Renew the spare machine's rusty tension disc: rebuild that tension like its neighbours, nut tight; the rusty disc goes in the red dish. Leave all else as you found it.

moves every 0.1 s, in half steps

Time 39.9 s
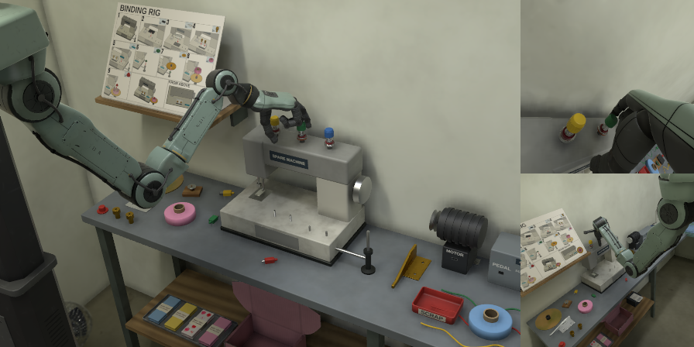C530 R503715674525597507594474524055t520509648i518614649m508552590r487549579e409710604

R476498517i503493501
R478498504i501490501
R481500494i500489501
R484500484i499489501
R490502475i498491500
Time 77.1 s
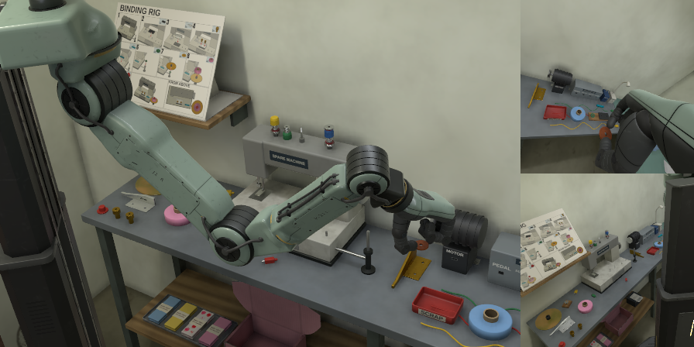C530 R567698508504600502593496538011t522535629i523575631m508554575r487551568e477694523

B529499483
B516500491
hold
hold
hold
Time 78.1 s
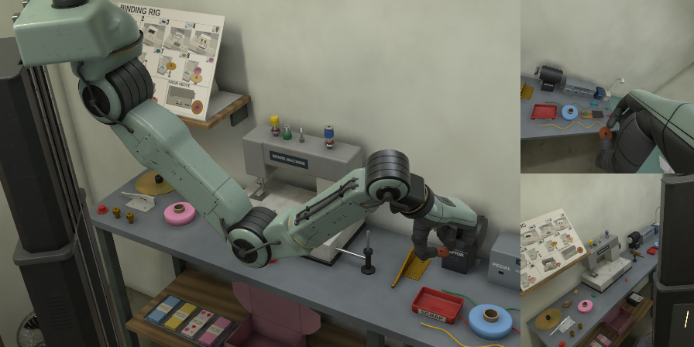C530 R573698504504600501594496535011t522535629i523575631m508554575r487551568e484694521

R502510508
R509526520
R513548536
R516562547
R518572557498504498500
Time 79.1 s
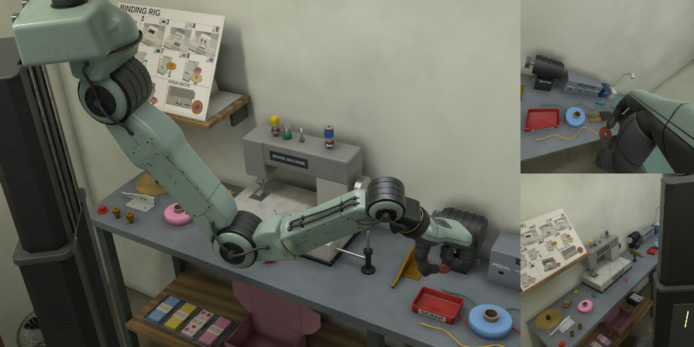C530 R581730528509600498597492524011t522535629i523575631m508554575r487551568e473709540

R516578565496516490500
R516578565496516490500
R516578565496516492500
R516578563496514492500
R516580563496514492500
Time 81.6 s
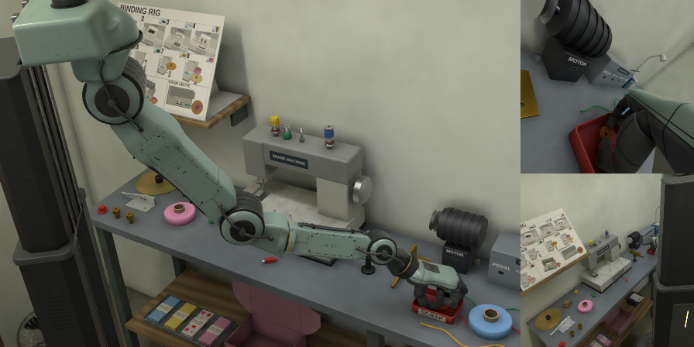C530 R594793568519598491598481500011t522534629i524576631m508554575r487551568e473710562

Rt500498500
Rt500497500i499505500m500499505r500499504
Rt500498500m500499507r500498507
Rt500500499m500500507r500497508
Ri500501499m500500507r500499506
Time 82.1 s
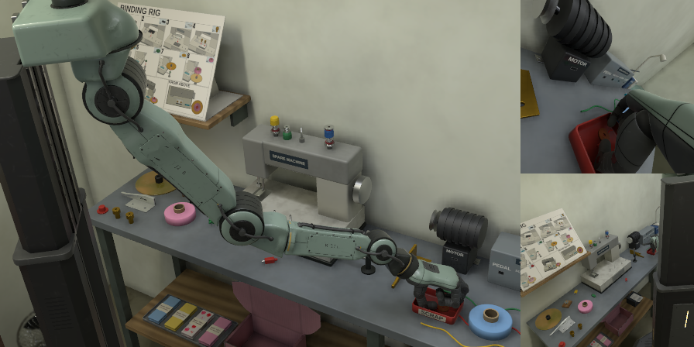C530 R593793568519598491598481500016t522532629i523580631m508553582r487549575e473710562

Rt500501500m500499506
Rr500500502
Rm500499503r500500502
hold
Rr500500501 E502500
Ri500499500 E516501
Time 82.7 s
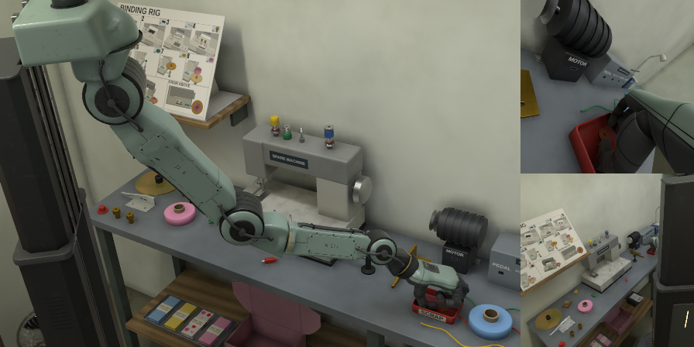C530 R593793568519598491598481500015t522532629i523581630m508552589r487549579e473710562

E543503
E576506
E607508
E629510
E640511
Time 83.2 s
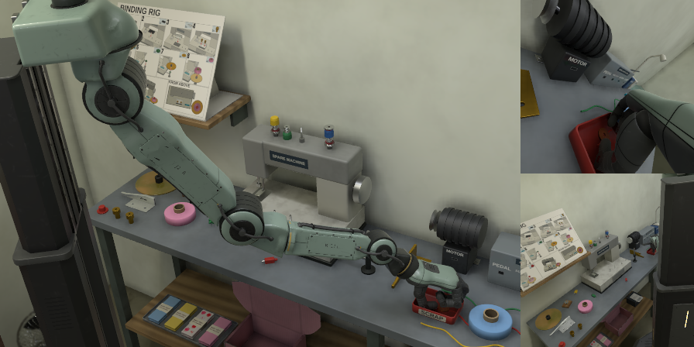C530 R593793568519598491598481500014t522532629i523580630m508552589r487548579e473710562

E638511
E623509
E597507
E563505
hold
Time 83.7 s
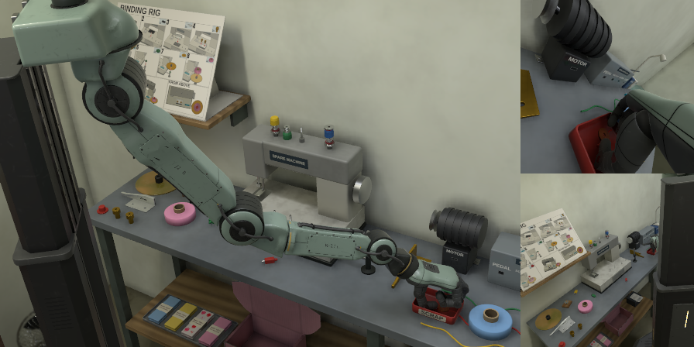C530 R593793568519598491598481500014t522532629i523580630m508552589r487548579e473710562

hold
hold
hold
hold
hold
R500492500t500499500i500501500
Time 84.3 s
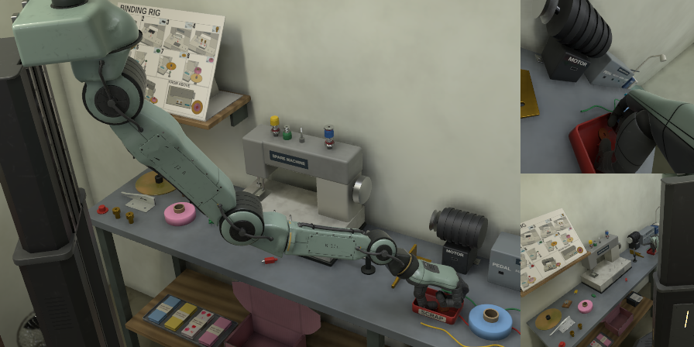C530 R593793568519598491598481500014t522532629i523580630m508552589r487548579e473710562

R500480500i500502500
R500466500
R497450502
R485440511500494500500
R470436519501488502500
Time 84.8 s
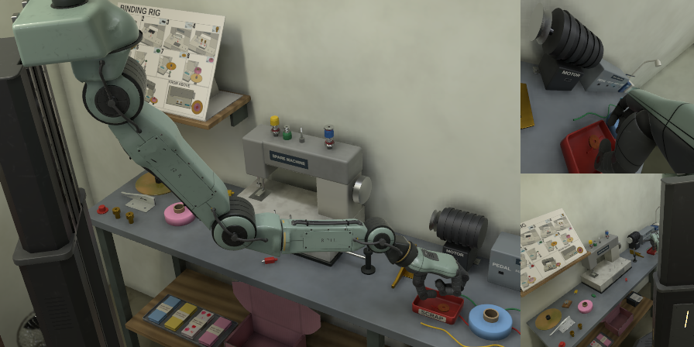C530 R592782569519598491598481502016t522532629i523582630m508552589r487548579e467714561

R452440529499486503500
R434448542499484503500
R420458549499482503500
R415466552500482504500
R413472553500484504500
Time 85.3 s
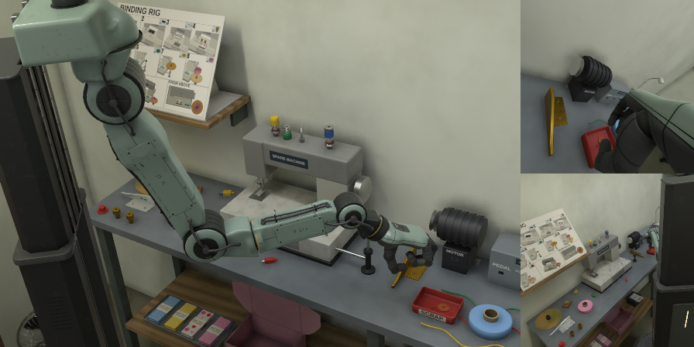C530 R573768581519598494597483517016t522532629i523582630m508552589r487548579e449722561

R414478555500482504500
R412482556502482503500
R412486556502482503500
R412488556500482504500
R412490556500482504500
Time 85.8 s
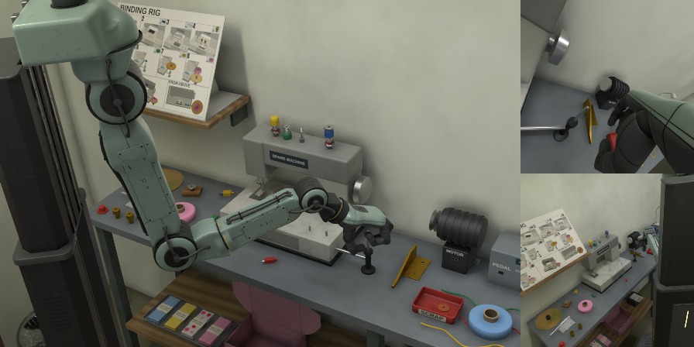C530 R549763596517598496593485533016t522532629i523582630m508552589r487548579e431725560

R410492557500482504500
R411494559500484504500
R411498559500484504500
R411500559502482503500
R412500561502482503500
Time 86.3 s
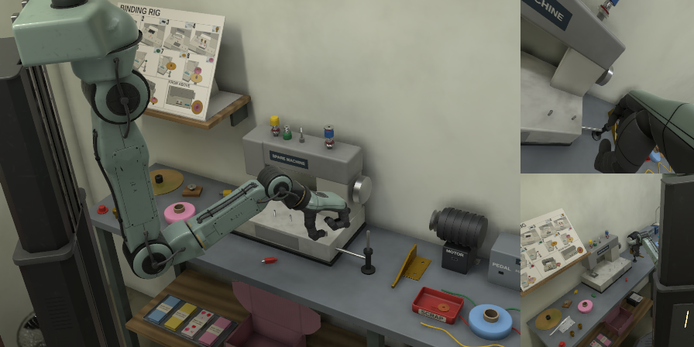C530 R524761612516599499587487547016t522532629i523582630m508552589r487548579e416726556

R413500562500482504500
R413504562500482504500
R415506561500482504500
R416506563500482504500
R417508565500482504500
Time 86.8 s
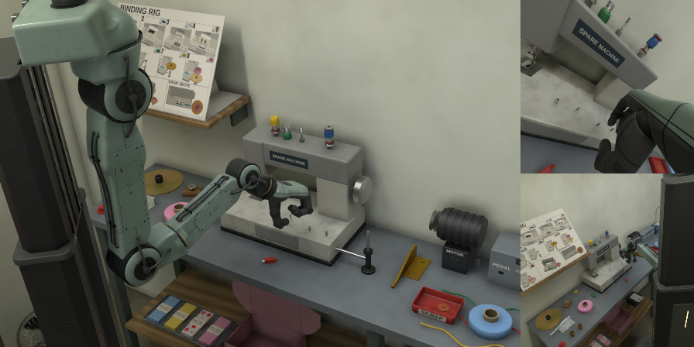C530 R500761629513599500578490561016t522532629i523582630m508552589r487548579e411726549

R416508568502482503500
R416510568502482503500
R419512568500482504500
R420514570500482504500
R421514572502482503500
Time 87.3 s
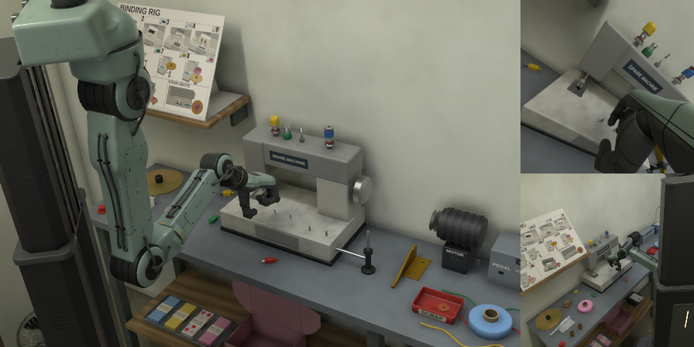C530 R477764648511599502567491574016t522532629i523582630m508552589r487548579e414726547

R424516573502482503500
R425518574500482504500
R426518576500482504500
R429518579500484504500
R430520580500482504500
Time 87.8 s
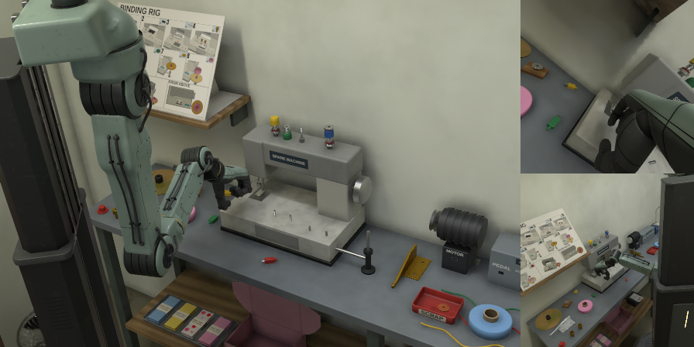C530 R457768668508600503555493584016t522532629i523582630m508552589r487548579e419726556

R431522582503482505500
R434522583502482503500
R437524584502482503500
R438524585502482503500
R441524588500482504500
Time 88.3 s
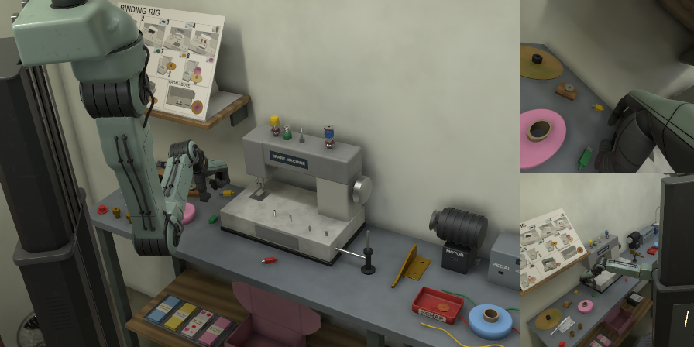C530 R438775691505600504540494592016t522532629i523582630m508552589r487548579e421725573

R445526590500482504500
R448528591502484503500
R451528592502484503500
R456526589502488503500
R462524583
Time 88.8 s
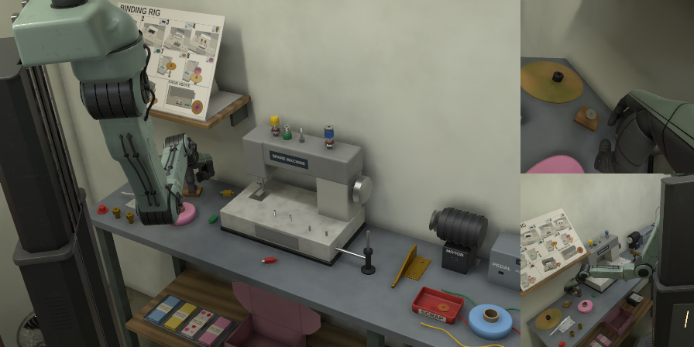C530 R424782715501600504526496596016t522532629i523582630m508552589r487548579e419718597

R468522570
R480516550
R489510529
R495504512
hold
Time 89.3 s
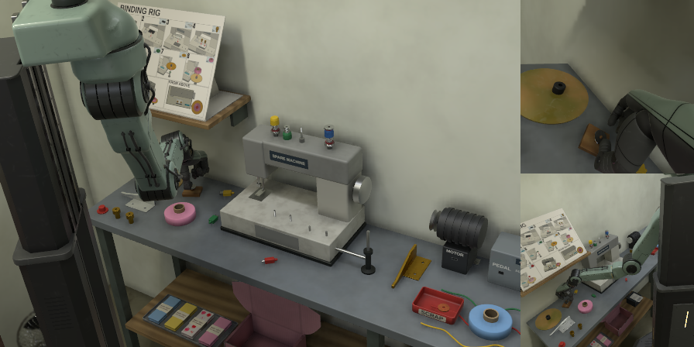C530 R419786727501600504526496597016t522532629i523582630m508552589r487548579e418711610

hold
hold
R500510500
R497522499500498500500
R497520499
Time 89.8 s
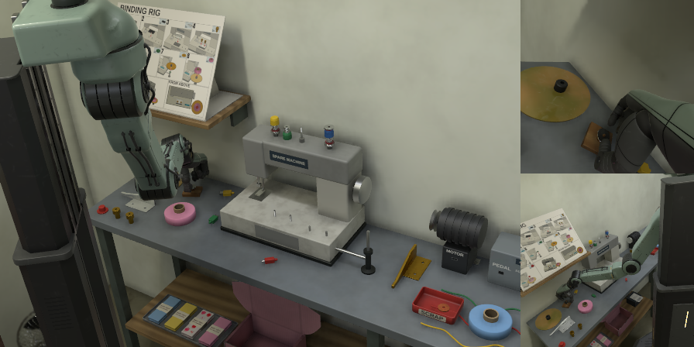C530 R419789727501600504525495597016t522532629i523582630m508552589r487548579e418711611

R499512498
hold
R500502500
Rt500502500i500498500
Rt500505499i500495500
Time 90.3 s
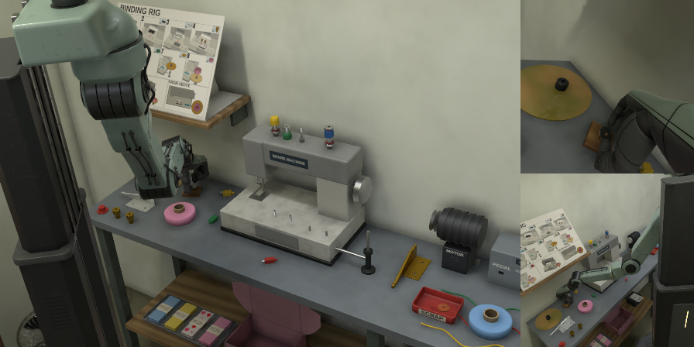C530 R419790727501600505525495597015t522533629i523581630m508552589r487548579e418710611

hold
Rt500503500i500495500
Ri500495500
Rt500498499i500499499
Rt501501498i501497498m500500498r500500498
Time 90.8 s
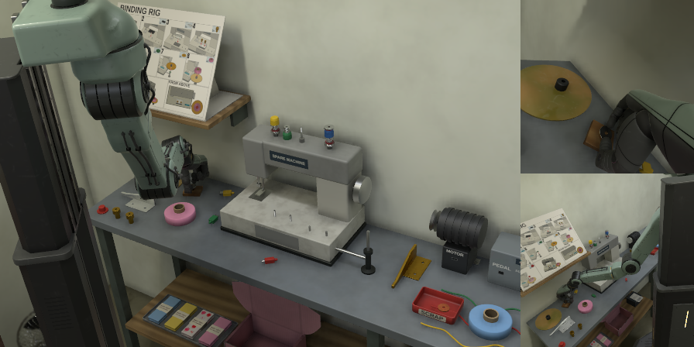C530 R419790727501600505525495597010t522534628i524576630m508552589r487548579e418710611

Rt501505497i501495497m500500496r500500496
Rt501506498
Rt501507498i501493498m500500496r500500496
Rm500500496r500500497
Ri501492497m500500496r500500497
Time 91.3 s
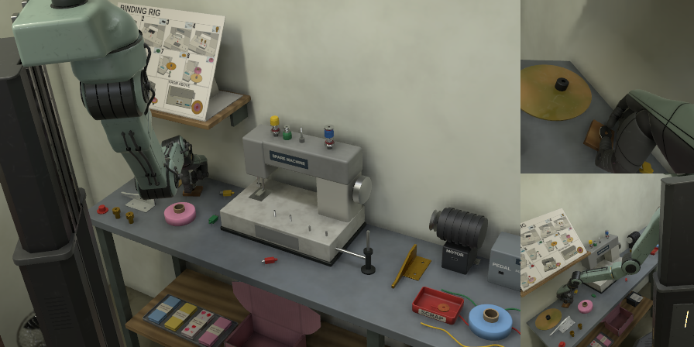C530 R419790727501600505525495597010t522535629i524576631m508552582r487549573e418710611

Rm500500496r500501497
R502498499
R501488497m500500496r500501497
R503474496
R512468477506500499500m500501498r500501497
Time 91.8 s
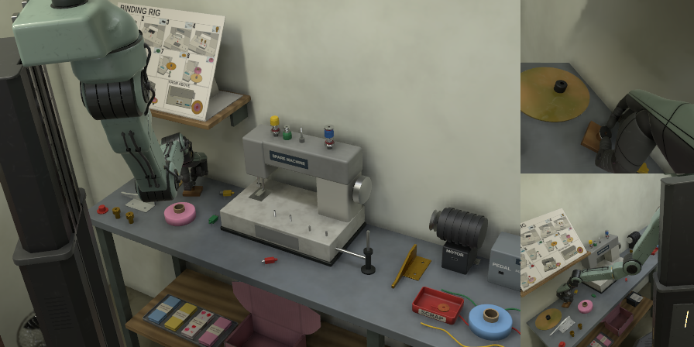C530 R419786726501600505525494597010t522535629i523576631m508552577r487550569e418711610

R525470454510500497500
R533470440511500496500m500502499r500502499
R537464436514498497500
R543462430514496497500
R548458425514494497500
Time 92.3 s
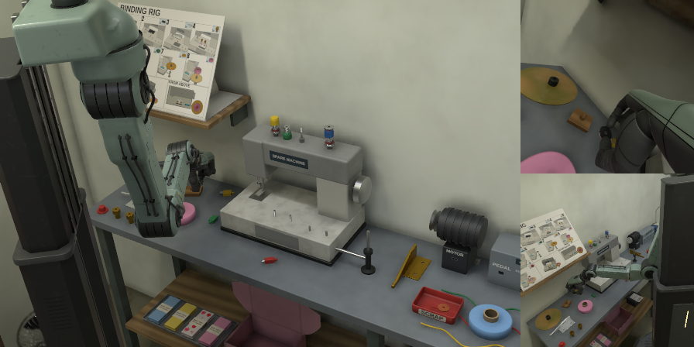C530 R430776709504598518522481596011t522535629i523576631m508554576r487552568e420722586

R551454423512494498500
R553450422510494497500
R555448426510494497500
R556448428508496498500
R558446431506496499500
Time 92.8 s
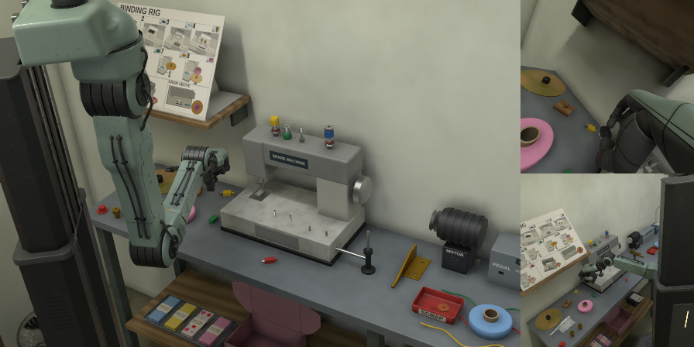C530 R445762689505596528517472594011t522535629i523576631m508554576r487552568e420726562

R558442435502494499500
R560440439500494500500
R562438442500494500500
R562436447497494499500
R565432452496496500500
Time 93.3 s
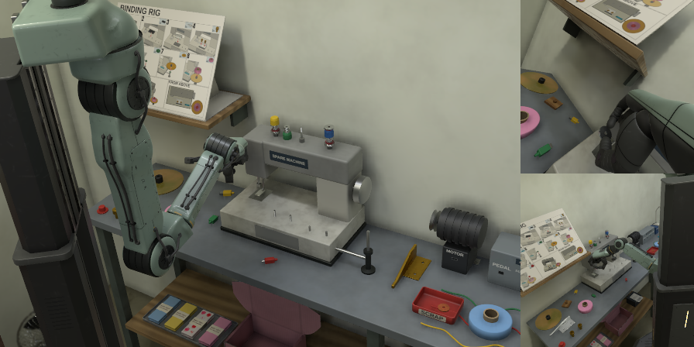C530 R461744673503596529511471595011t522535629i523576631m508554576r487552568e419726556

R566430458493496499500
R568428466491494500500
R570426474491494500500
R575426483489494501500
R576426492489494501500
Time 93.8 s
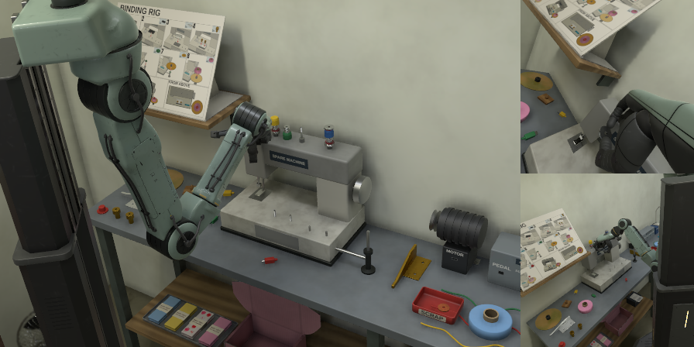C530 R480725665501597522506478597011t522535629i524576631m508554576r487552568e431725569

R576426501488496500500
R578428509487498501500
R580432520487500501500
R582438527488500500500
R582456536488500500500
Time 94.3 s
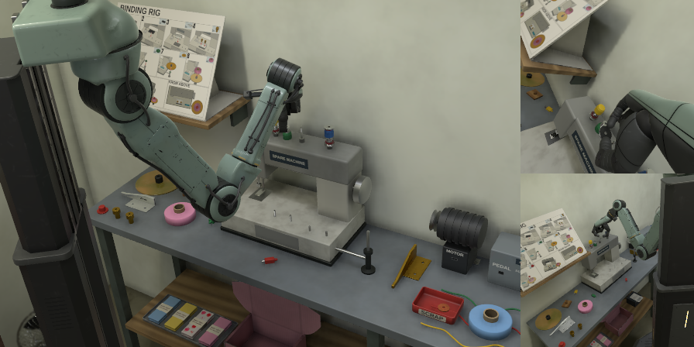C530 R502707669500599511505489599011t522535629i524576631m508554576r487552568e456713590

R581478542488502500500
R558508534491502500500
R531534519495500498500
R511536508
R500524500
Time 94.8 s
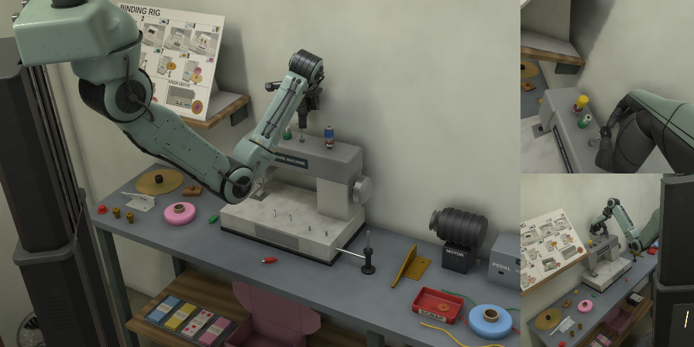C530 R513711675500600504505496600011t522535629i524576631m508554576r487552568e465706597

hold
R500504500
hold
Rt500508496
hold
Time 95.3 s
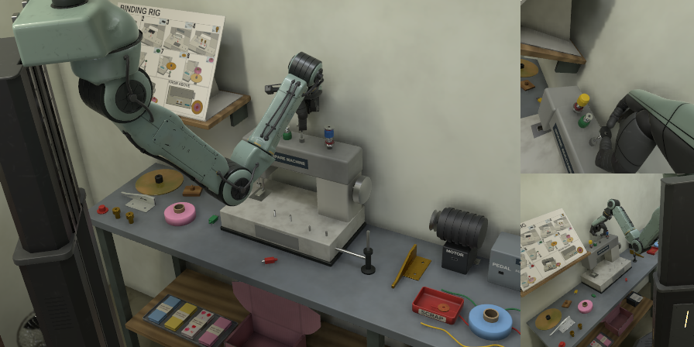C530 R513712675501600505505495600011t522535629i523576631m508554576r487552568e464707596

R500504500
R500508500
R500508500
R500506500
R500506500
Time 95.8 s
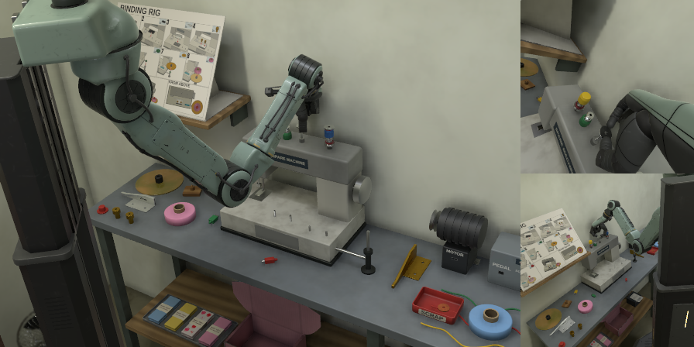C530 R513714675501600505505495600011t522535629i523576631m508554576r487552568e464707596

R500508500
R500506500
hold
hold
R500516500
